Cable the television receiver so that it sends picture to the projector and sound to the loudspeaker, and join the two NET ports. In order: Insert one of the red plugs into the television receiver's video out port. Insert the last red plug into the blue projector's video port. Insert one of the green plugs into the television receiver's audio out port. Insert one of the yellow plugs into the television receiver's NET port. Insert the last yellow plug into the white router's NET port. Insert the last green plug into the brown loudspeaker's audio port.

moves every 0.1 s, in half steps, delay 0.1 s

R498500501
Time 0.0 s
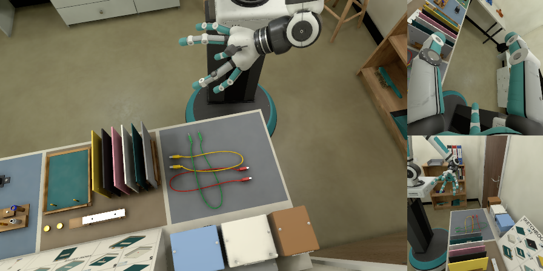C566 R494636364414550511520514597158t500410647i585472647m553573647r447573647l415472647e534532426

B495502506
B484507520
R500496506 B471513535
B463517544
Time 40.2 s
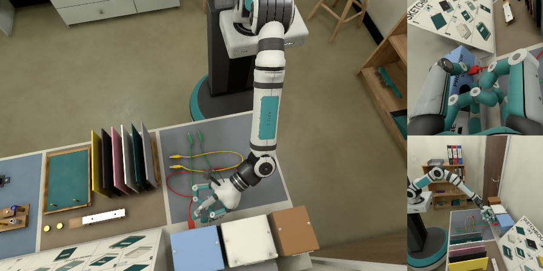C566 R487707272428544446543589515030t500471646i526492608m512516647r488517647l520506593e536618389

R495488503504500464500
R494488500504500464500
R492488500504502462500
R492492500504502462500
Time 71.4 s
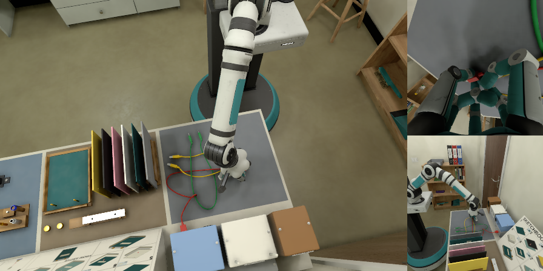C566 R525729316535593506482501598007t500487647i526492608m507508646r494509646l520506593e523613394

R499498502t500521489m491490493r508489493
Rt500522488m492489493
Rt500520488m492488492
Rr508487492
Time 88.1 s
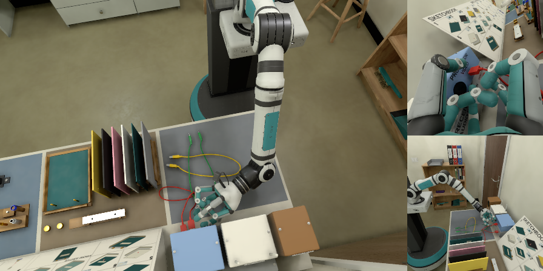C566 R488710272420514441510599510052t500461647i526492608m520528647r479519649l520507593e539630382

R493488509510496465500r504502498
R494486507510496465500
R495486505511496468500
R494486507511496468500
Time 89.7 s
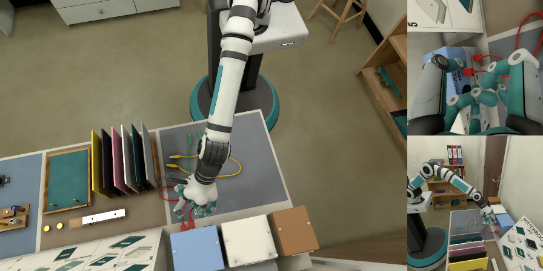C566 R481705275477583449581545538051t500461647i526492608m520528647r485522647l520507593e521612396

R485498500509494467500
R485498500509494467500
R487498501508496471500
R489498501506498479500
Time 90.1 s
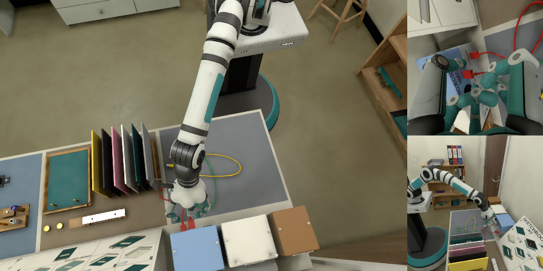C566 R479706274500589455588522543051t500461647i526492608m520528647r485522647l520507593e513619393

R493498502504498487500
hold
hold
hold
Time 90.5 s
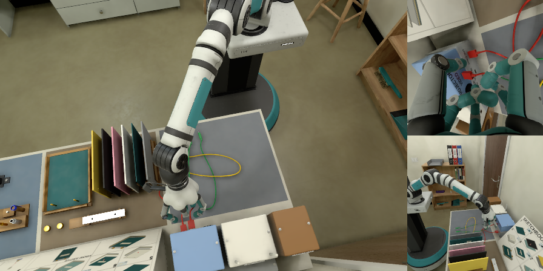C566 R478706274508590457589513545051t500461647i526492608m520528647r485522647l520507593e511622392

R507506496498500501500
R513516489
R511520489
R506514493
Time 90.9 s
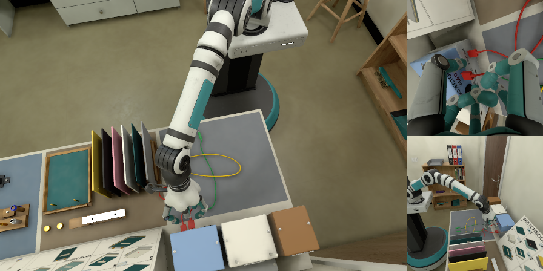C566 R479708273508590457589514544051t500461647i526492608m520528647r485522647l520507593e511624390

R502506499
R502500501
hold
hold
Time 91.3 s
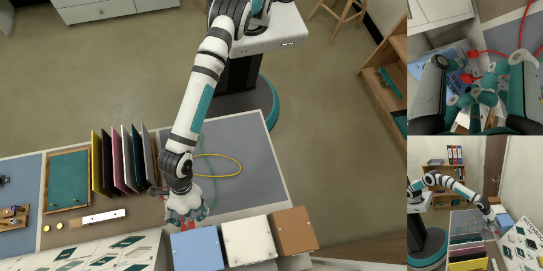C566 R480710272508590457589514544051t500461647i526492608m520528647r485522647l520507593e511625390

hold
Rt500511500r504493500
Rt500510504
Rt500510503r505494500
Rt500511502r505494500
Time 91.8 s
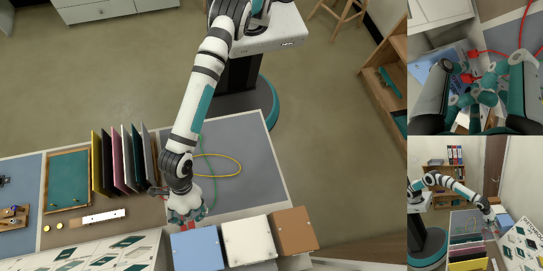C566 R480710272508590457589514544040t500470650i526492608m520528647r488516647l520507593e511625390

Rt500515499r505494500
Rt500517496r504494499
Rt500515495r505492498
Rt500521491
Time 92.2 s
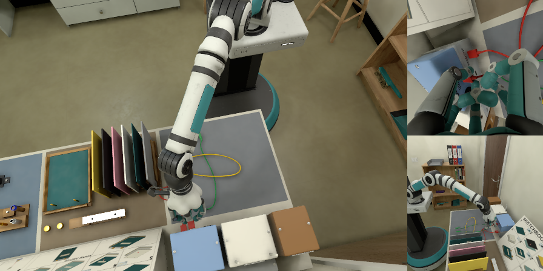C566 R480710272508590457589514544029t500484649i526492608m520528647r491514649l520507593e511625390

Rt500522490r504490497
Rt500524487r505488495
Rt500527482
Rt500524485
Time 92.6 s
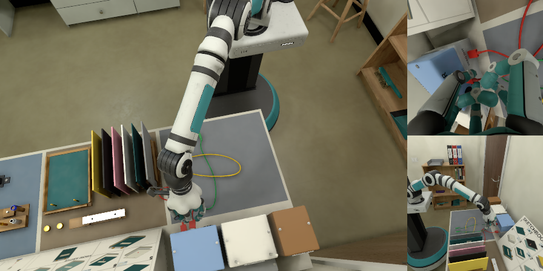C566 R480710272508590457589514545022t500497645i526492608m520529647r491518651l520507593e511625390

Rt500515489
hold
hold
R502496501
